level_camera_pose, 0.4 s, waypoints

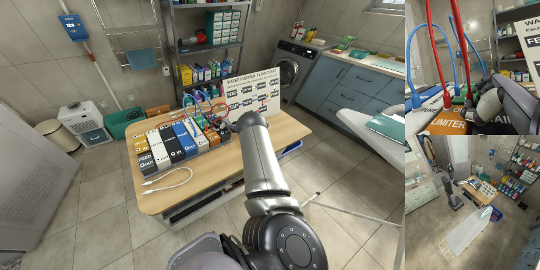R 49 528 546, -91 41 -9, -25 -33 91, 10, tips 14 24 90, 14 55 92, 5 37 62, -8 34 56. Base. Head -28 48. Camera 1373, 0 74 67, 100 0 0
R512632387409541491475467591010t500500500i500500500m500500500r500500500 B500500500 E500500

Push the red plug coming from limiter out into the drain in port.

R512632387410542491475467591004t500505500i500496500
